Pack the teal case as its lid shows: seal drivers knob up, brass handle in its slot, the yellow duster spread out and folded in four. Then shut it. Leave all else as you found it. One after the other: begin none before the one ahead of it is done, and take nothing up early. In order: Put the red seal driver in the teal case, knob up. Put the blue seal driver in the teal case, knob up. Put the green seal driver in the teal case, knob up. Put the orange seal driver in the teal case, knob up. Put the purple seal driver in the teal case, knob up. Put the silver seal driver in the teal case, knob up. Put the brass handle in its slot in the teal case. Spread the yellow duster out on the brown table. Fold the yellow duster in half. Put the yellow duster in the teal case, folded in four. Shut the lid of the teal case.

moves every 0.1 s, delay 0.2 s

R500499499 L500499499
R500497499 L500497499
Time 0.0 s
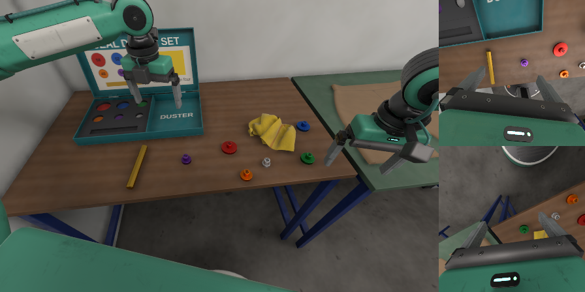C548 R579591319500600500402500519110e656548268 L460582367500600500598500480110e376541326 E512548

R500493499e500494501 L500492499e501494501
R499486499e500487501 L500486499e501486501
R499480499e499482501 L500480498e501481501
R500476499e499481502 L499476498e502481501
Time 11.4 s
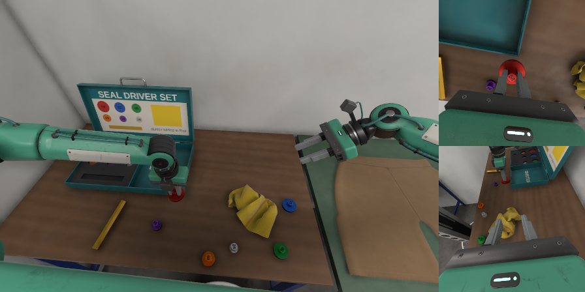C547 R560608346418557499499500600040e658568271 L462651340500600500600500492018e374569320 E505547

L455499528e482494481
L456499528e486496484
L456499528e487496485
L456499528e490496488
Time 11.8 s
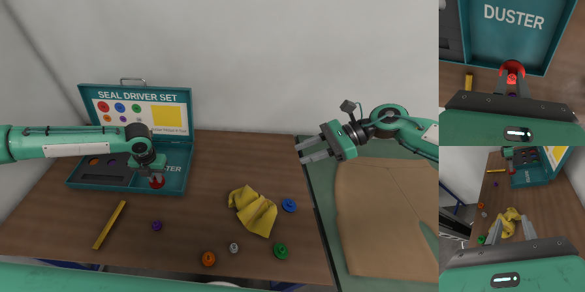C547 R560608346418557499499500600040e658568271 L442651353500600500600500492018e364565310 E505547

L456499528
L456499528
L456499528
R500499499 L456499527
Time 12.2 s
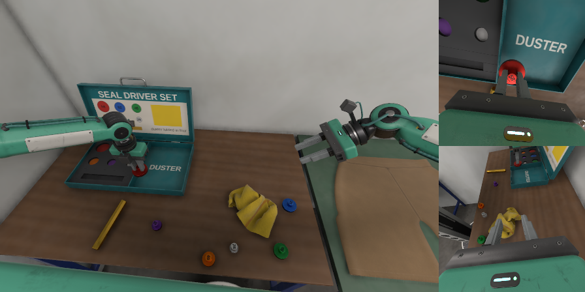C547 R560608346418557499499500600040e658568271 L423651366500600500600500492018e359564304 E505547

L456499527e502499503
L456499528
L457499528
L457499527
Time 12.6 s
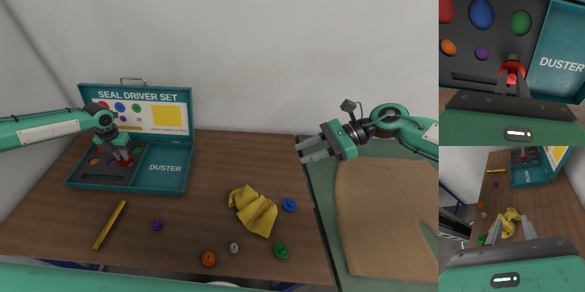C547 R560608346418557499499500600040e658567271 L406651377500600500600500492018e358564302 E505547

L456498528
L456499528
L457499526e515505518
L461499524e518505521
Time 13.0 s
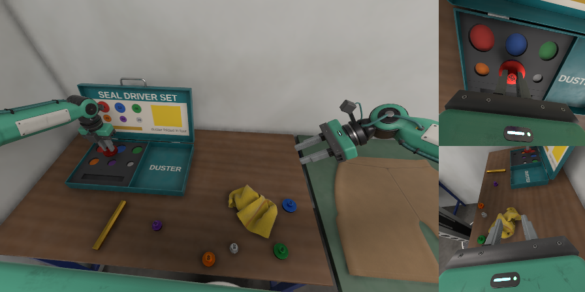C547 R560608346418557499499500600040e658568271 L386651390500600500600500492018e361566305 E505547

L472502518
L485506510
L494504503
L499500500
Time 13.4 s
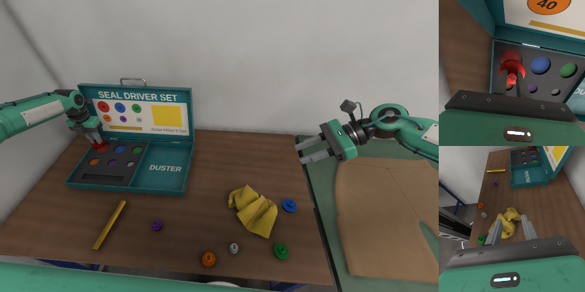C547 R560608346418557499499500600040e658568271 L367652402500600500600500492018e367568312 E505547

hold
hold
hold
hold
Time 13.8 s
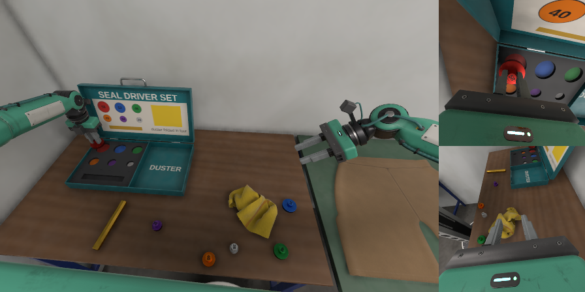C547 R560608346418557499499500600040e658568271 L365654403500600500600500492018e368570313 E505547

L502498499
hold
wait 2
L502504500
L504509501
